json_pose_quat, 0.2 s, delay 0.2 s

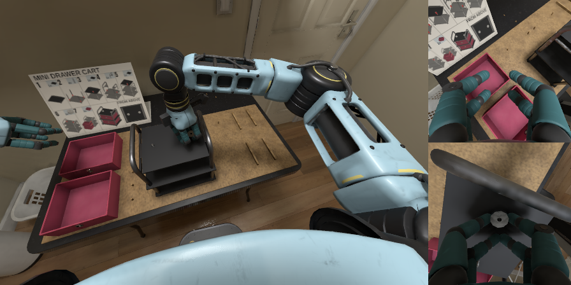R 421 22 229, 0 0 -100, -88 -48 0, 21, tips 18 -19 130, 19 19 131, -19 6 127, -19 -6 127. L 469 409 277, 47 -33 -82, -58 -82 0, 30, tips 19 22 131, 19 -24 131, -19 -23 131, -19 22 131. Base. Camera 124 -12 602, 57 -11 -82, -19 -98 0
{"right": {"position": [0.421, 0.022, 0.229], "rotation": [0.000, 0.861, -0.509, -0.002], "gripper": 0.021, "thumb": [0.018, -0.019, 0.130], "index": [0.019, 0.019, 0.131], "middle": [-0.019, 0.006, 0.127], "ring": [-0.019, -0.006, 0.127]}, "left": {"position": [0.469, 0.409, 0.277], "rotation": [0.090, 0.909, -0.288, 0.287], "gripper": 0.030, "thumb": [0.019, 0.022, 0.131], "index": [0.019, -0.024, 0.131], "middle": [-0.019, -0.023, 0.131], "ring": [-0.019, 0.022, 0.131]}, "base": [0.000, 0.000, 0.000]}

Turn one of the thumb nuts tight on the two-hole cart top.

{"right": {"position": [0.439, 0.022, 0.230], "rotation": [-0.001, 0.521, -0.854, 0.001], "gripper": 0.007, "thumb": [0.018, -0.015, 0.129], "index": [0.019, 0.011, 0.129], "middle": [-0.019, 0.013, 0.129], "ring": [-0.019, -0.013, 0.129]}, "left": {"position": [0.469, 0.409, 0.278], "thumb": [0.019, 0.023, 0.131], "index": [0.019, -0.023, 0.132], "middle": [-0.019, -0.024, 0.131], "ring": [-0.019, 0.023, 0.131]}}
